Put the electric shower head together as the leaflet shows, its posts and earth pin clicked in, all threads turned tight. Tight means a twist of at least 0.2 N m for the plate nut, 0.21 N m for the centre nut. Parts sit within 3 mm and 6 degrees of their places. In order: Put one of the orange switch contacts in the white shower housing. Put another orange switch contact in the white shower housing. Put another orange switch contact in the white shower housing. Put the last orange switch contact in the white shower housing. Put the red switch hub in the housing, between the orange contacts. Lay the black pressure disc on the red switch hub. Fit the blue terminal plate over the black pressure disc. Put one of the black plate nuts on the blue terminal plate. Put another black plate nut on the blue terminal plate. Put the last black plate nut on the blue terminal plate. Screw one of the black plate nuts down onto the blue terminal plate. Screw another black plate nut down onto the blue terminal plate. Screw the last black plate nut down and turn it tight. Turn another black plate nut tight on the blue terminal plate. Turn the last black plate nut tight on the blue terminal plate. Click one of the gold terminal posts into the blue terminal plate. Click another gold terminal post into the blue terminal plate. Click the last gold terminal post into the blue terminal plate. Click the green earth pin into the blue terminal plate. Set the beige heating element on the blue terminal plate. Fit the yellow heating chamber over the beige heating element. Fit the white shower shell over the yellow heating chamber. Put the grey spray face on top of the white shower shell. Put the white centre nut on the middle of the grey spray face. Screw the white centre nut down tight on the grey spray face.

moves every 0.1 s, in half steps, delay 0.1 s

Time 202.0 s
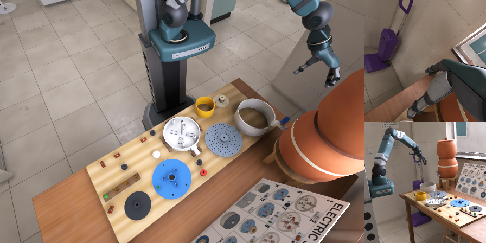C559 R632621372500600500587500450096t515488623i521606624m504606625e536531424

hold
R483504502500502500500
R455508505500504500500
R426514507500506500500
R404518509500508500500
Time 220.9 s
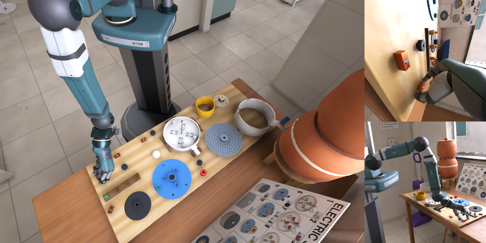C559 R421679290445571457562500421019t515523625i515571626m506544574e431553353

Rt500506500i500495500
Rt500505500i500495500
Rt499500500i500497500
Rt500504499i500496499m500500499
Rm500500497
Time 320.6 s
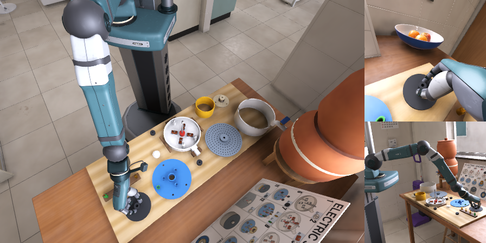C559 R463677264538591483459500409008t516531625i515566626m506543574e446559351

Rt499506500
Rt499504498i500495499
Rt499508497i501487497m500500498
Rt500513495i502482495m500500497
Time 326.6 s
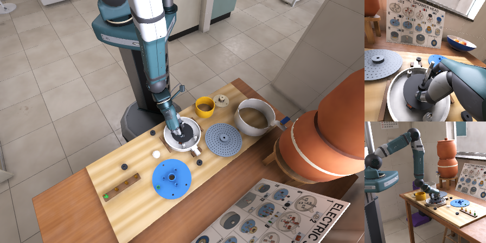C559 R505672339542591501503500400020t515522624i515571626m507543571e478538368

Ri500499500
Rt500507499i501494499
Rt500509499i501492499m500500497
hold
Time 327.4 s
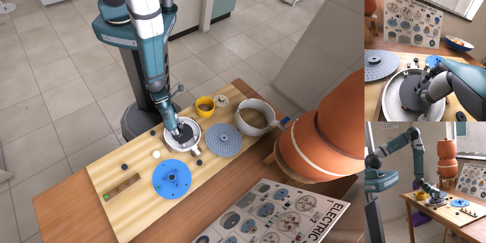C559 R500669336540592500500500400014t515526623i516568625m507543572e474534368

R444488404500506514500m499500502
R455492386501504516500m499500502
R466492378500500514500i500501500
R475492375498496516500
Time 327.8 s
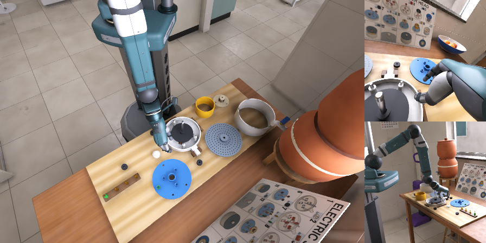C559 R491667314530595499497500400023t515520624i515573625m506543574e464533365

R477494383500496514500
R480494398501496513500
R483494422500496508500
R490496446500496506500
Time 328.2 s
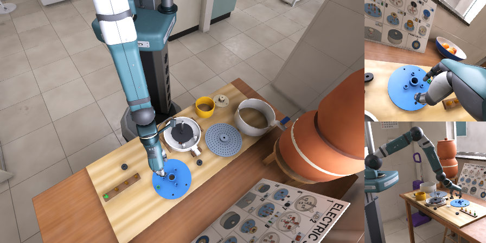C559 R487666293522598500500500400024t515519624i515574625m506543574e460538361

R494498467498498504500
R495500486
hold
hold
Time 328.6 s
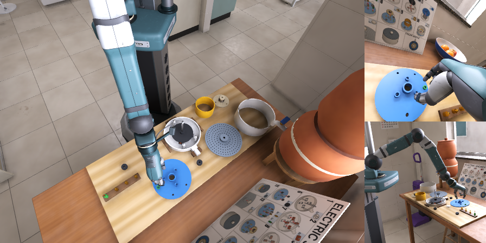C559 R486666288520598500501500400024t515519624i515574625m506543574e460539360

hold
hold
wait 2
R514514500500498500500
R528528501500496500500
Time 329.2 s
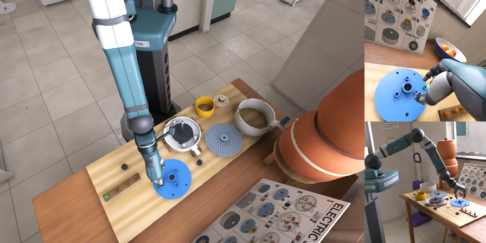C559 R487667288520598500502500400024t515519624i515574625m506543574e460540360

R535540502500494500500
R535542502500494500500
R523538503500496500500
R510528502
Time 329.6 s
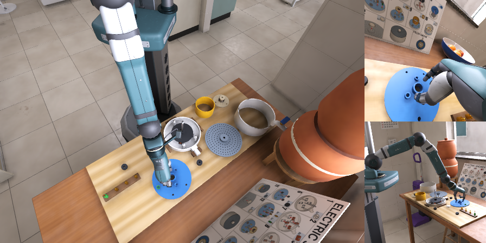C559 R494675289520598501506500400024t515519624i515574625m506543574e464548358

R503516500
hold
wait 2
Rt500505500i500495500
hold
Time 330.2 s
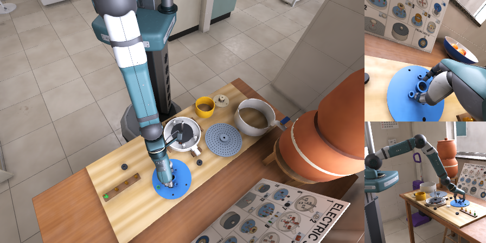C559 R494677289520598501506500400023t515520624i515574625m506543574e464549357

Ri500495500
Rt500503500i500495500
Rt500498500i500495500
Rt499500500i500498499
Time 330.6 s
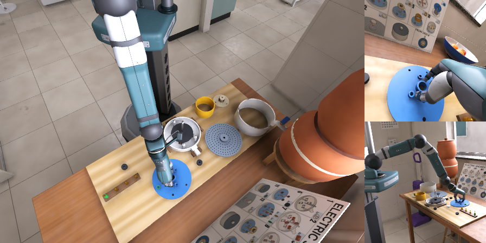C559 R494677289520598501506500400017t516523624i515568626m506543574e464549357

Rt500505499i500495498m500500499
Rt501511498i501493498m500500497
R499500501499508493500t501511498i501491498
R496500501500524480500m500500497
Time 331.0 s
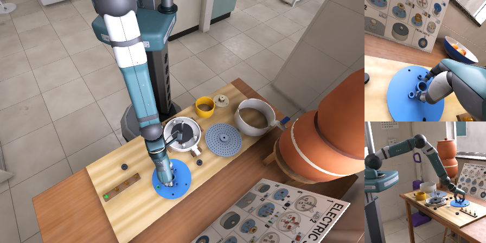C559 R494677289522598500504499400015t515525624i516567625m506543571e464549357

R494500503499536470500i501490498m500500497
R494502503497538465500m500500497
R494502503495530472500m500500497
R496500501496516484500
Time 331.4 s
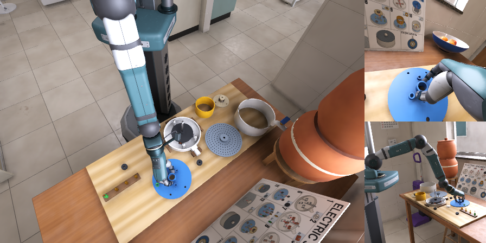C559 R494677289542590491479500402015t515525624i515567625m506543568e464551357

Rm500500497
R500500500500500500500
Rm500500497
hold
Rm500501498
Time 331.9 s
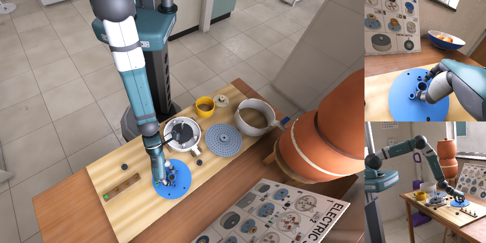C559 R494677289544589490478500403015t515525624i515567625m506544563e464551357

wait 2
Rt502515497i502486496m500501500
R499496501t502519495i502482494
R500474506t503520495i503481494
R504446513i503480494
R508416528500496500500i503481494
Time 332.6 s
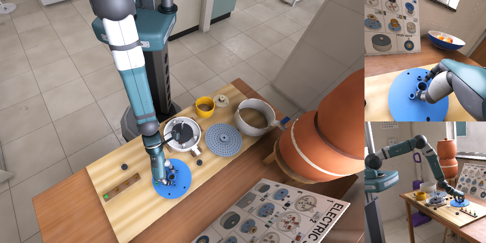C559 R494674290544589490478500403015t515526624i515566625m506545563e463546358

R509396544t502518495i502483495
R513388557500494500500t502520494i503481494
R517394567500492500500
R522412584500490500500
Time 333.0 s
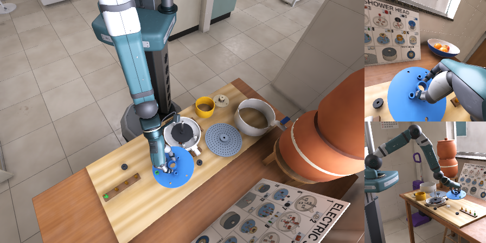C559 R496653299544589491481499402015t515526624i515566625m506545563e462525369

R526434600503488500500
R528464614503486500500
R530488618500484500500
R529504608500484500500
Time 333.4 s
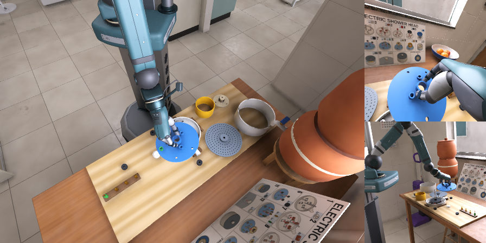C559 R500641320544589495489500401014t515526624i515566625m506545563e464513381

R525512590503486500500
R520516564503490500500
R515516541501492499500
R509512521
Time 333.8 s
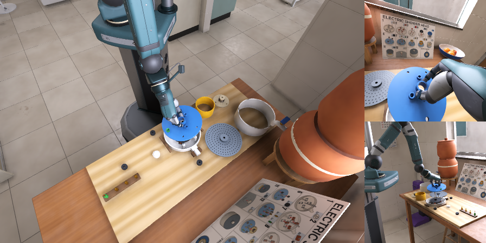C559 R504643337545590499498500400014t515526624i515566625m506545563e468513384

hold
hold
R500498500
hold
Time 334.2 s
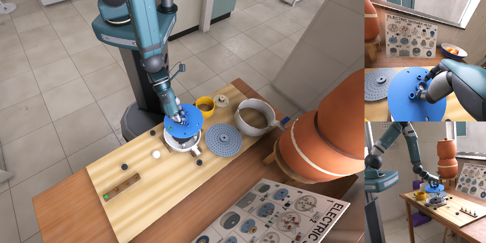C559 R505645339545589500499500400014t515526624i515566625m506545563e469513384

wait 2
R500520500501500501500
R499544499503498503500
R499560499504498504500
R499562499506498506500
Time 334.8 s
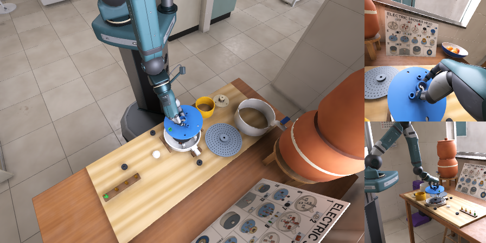C559 R505651338543590501500501400014t515526624i515566625m506545563e471519379

R499558499507500504500
R499552499506500503500
R499540499
R497526500
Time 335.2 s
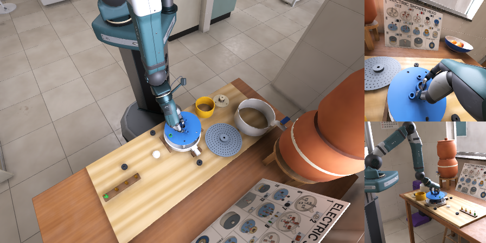C559 R504663338541591505500506400014t515526624i515566625m506545563e475528373

R497516500
R499514501
R500514500
R500516500
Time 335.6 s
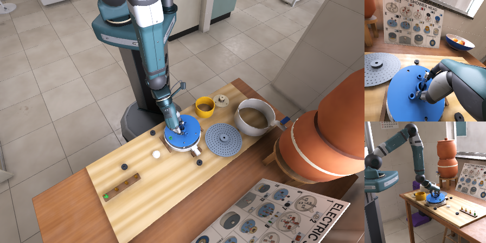C559 R504666338541591504500505400015t514524624i516565625m506545563e475531371

Ri502484495
hold
hold
R501498501
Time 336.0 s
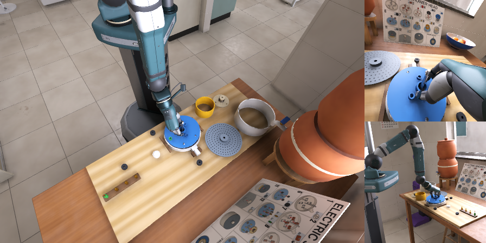C559 R504668338541591505500505400015t515525624i515565625m506545563e476532371

hold
hold
R500500500
R500504500
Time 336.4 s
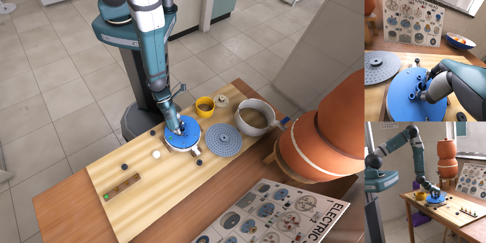C559 R504668338541591505500505400015t515525624i515565625m506545563e476532371

hold
hold
hold
Rt502516496i502487496
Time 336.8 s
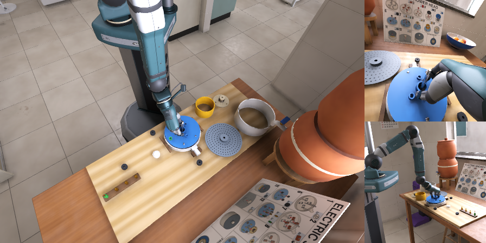C559 R504669338541591505500505400015t515525624i515565625m506545563e476533370

Rt501505499i501495499
Rt500499500i500501500
Rt500497500i500503500
Rt500495500i500504500
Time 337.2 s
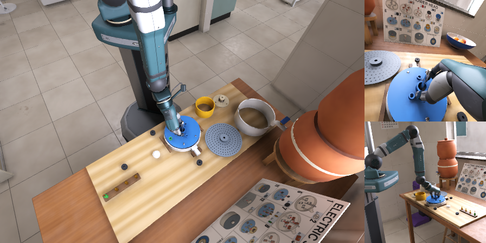C559 R504669338541591505500505400018t515523624i515568625m506545563e476533370

Rt500495500i500506500m500499505
Rt500498500m500500506
Rm500500506
Rm500500506
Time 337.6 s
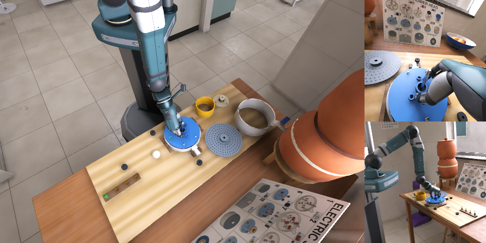C559 R504669338541591505500505400024t515519624i515573625m506544568e476533370

Rm500499505
Rm500500502
Rm500500502
hold
R497498500
R493486498
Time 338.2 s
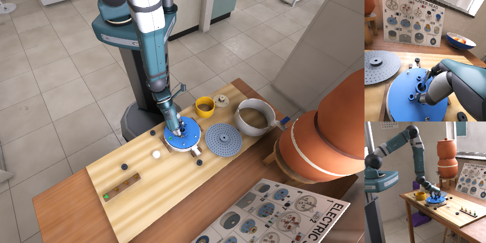C559 R504669338541591505500505400024t515519624i515574625m506544574e476533370

R489476500500502500500
R492480500
hold
hold
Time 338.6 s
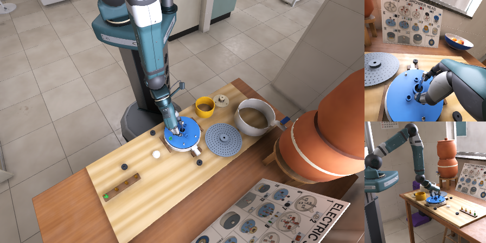C559 R503665338541591505499505400024t515520624i515574625m506544574e474529372

hold
Rt500499500i500501500m500500501
Rt500493501i501509501m500501510
Rt500481502i503519502m499513534
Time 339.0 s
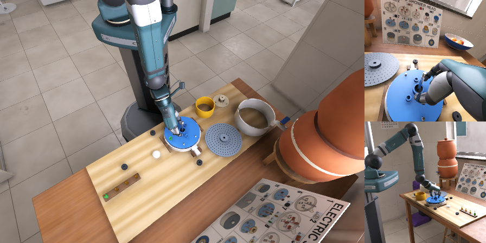C559 R503665338540591505499505400027t515518624i516577626m506544577e474529372

Rt500474499i506523500m499543547
Rt500477497i506519498m501557537
Ri505513497m502546516
Ri503507498m501525501
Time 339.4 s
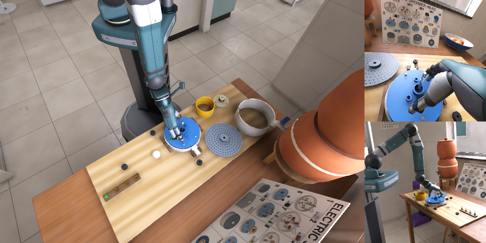C559 R503665338540591505499505400094t515490623i522603625m506597626e474529372

Rm500510499
hold
Rm500501500
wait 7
R482492501496492510500t500516501i500486501m500489500
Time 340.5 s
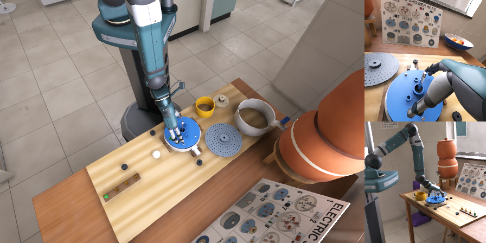C559 R503665338540591505499505400096t515488623i524606624m506606625e474529372

R462484503491482520500t500518501i500484501m500488500
R440480504488474528500t500515501i500487500m500488500
R428482505485466536500t500514500i500489500m500488500
R421494507486462541500t500514500i500487500m500488500
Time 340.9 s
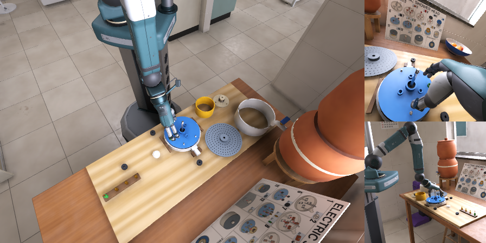C559 R493662339525597503513499401070t515506624i524589625m506593625e468524372

R421506507489464541500t500514500i500488500m500488500
R428520505491468537500i500489500m500488500
R438528504491472531500t500502500i500495500m500489500
R455526502494478522500t500501500i500496500m500495500
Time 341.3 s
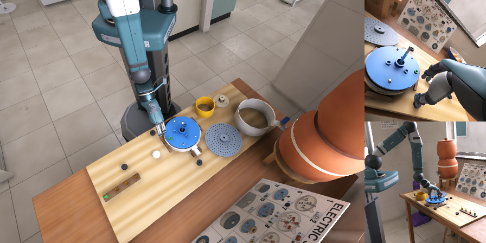C559 R477665340498600497538498408040t515521624i524574625m506577625e462525369

R469520502497486517500t500499500i500499500m500500499
R484510501t501507499i500496499m500498499
R493504501500498503500t501502500i500499500m500498500
Rt501509498i500495499m500494499
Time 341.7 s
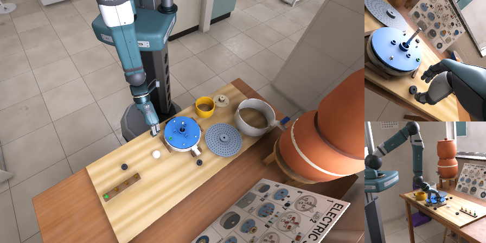C559 R471668340489599494546500411033t515523624i524571625m506573625e460527367

Rt500498501i500501501m500499501
hold
Rt499495501
Ri500501500
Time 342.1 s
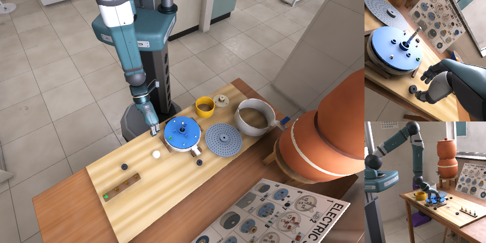C559 R471668340488599494546500411033t515523625i524571626m506571625e460527367

hold
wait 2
R500516500
R500530500
R500538500
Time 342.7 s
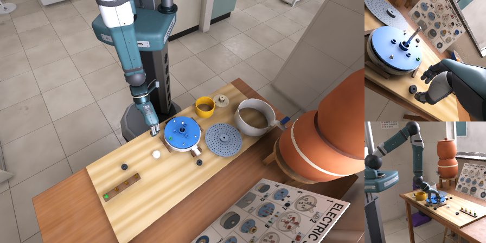C559 R471670340488599494546500411035t515522625i524572626m506571626e461530365

R501536499
R500532500
R500526500
hold
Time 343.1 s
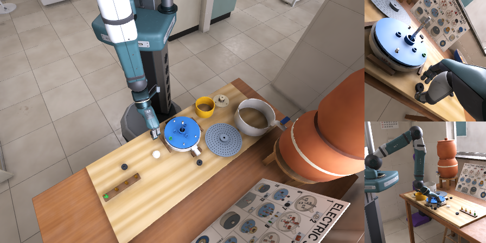C559 R471677340488599494546500411035t515522625i524572626m506571626e462537362

R500504500
hold
R499502501
Rt500506500i500495500m500495500
hold
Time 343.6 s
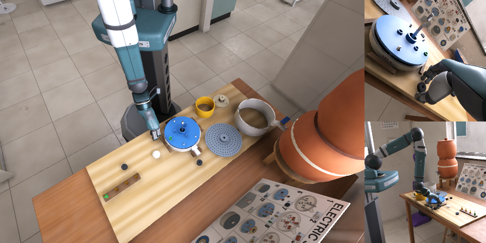C559 R471678340489599494546500411033t515523625i523571626m506570626e462538361

Rt500506500i500494500m500494500
Rt500505500i500494500m500494500
Rt500505500i500494500m500494500
Rt500505500i500493500m500497500
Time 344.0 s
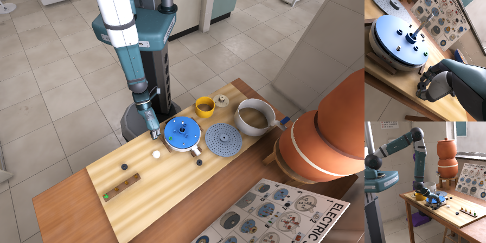C559 R471678340489599494546500411020t515529625i524565626m506564626e462538361

Rt500499499i500493499m500500499
Rt500503499i500497499m500497499
Rt501509497i499496498m500494498
Rt501516496i499494498m500492498
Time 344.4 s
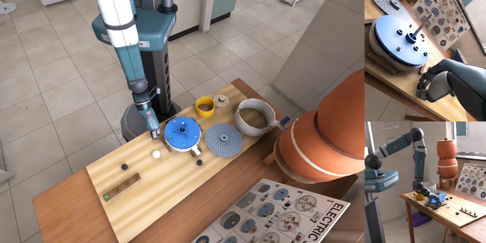C559 R471678340489599494546500411018t515529624i524563626m506562626e462538361

R500498503t502519495i499492498m500492497
R507472504500496500500
R520442509500492500500t501516495i498491497m499491496
R548418524500484500500i498491497
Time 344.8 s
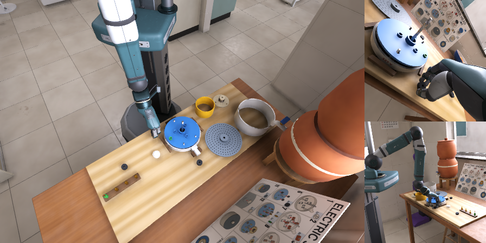C559 R473673341488599493549500413016t516531624i524563626m506562626e463532365

R573416536500476500500
R590452542500472500500
R591494543501472499500
R574516534501478499500
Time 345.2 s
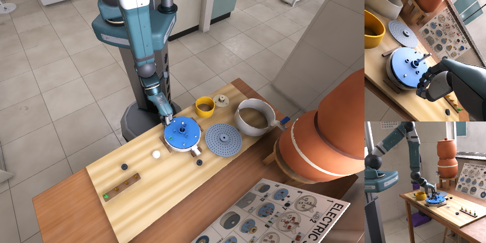C559 R489662349490599491564500423016t516531624i524562626m506562626e472522376

R550516524501486499500
R528510515501492499500
Rt499512497i499494498m501494498
hold
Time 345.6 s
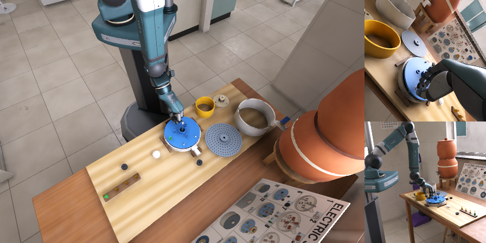C559 R496665352490599491569500428016t516530624i524562626m506562626e477524377

hold
hold
hold
hold
R500512500
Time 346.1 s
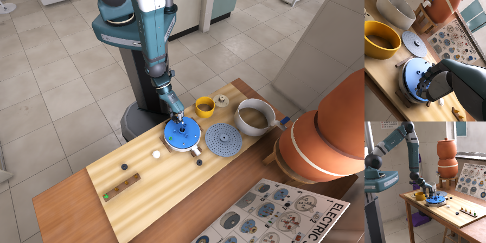C559 R496665352490599491569500428017t515530625i524562625m507562626e477524378

R499522499
R499522499500500500500
R500514500
R500508500t502514496
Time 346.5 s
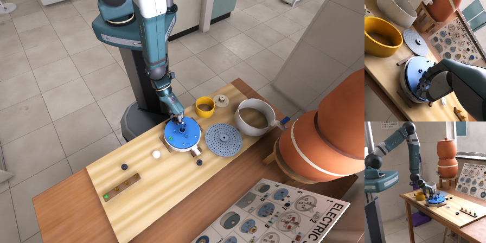C559 R496668352490599491569500427017t514530625i524562625m507562626e478528375

hold
Rt502516495m499493497
Rt502518495i499493498
Rt502518494m499492496
Rm500492497
hold
R501502499
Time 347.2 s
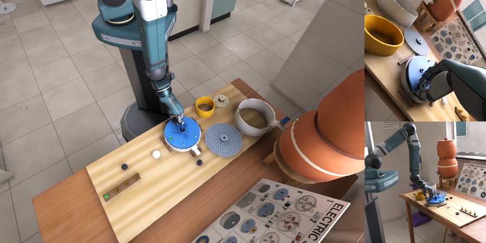C559 R496669352490599491569500427016t515530624i524561625m507561625e478528375

R501504499501504499500
R499504496509522489500
R496502496517542478500
R496502496519552471500
R493504496518554466500
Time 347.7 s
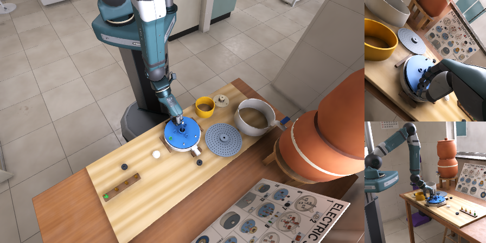C559 R496669352500600500553500415016t514529624i524561625m507561625e477528374

R493504498514554465500t504518495m499493497
R493504498511550465500
R496504498508532476500
hold
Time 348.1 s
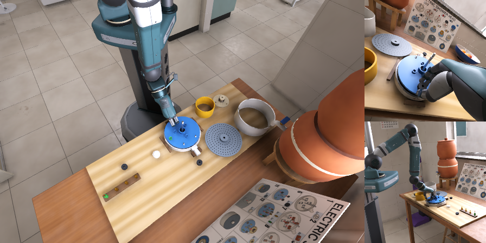C559 R495669352525597505520500402016t515529624i524561625m506561625e476531371

hold
hold
Rt501509498i499497499m500497499
Rt499500500i500499500m500499500
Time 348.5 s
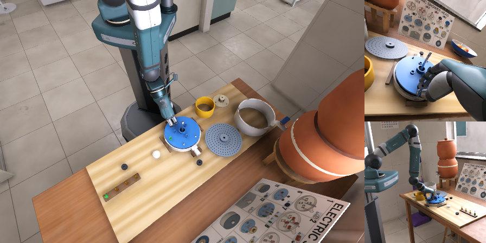C559 R495669351527596505518500402018t515528625i524562625m506561624e476531371

Rt500498500i500502500m500502500
Rt500496500i500504500m500504500
Rt500493500i500510500m500509501
Ri500508500m500511501
Rt500497500m501511501
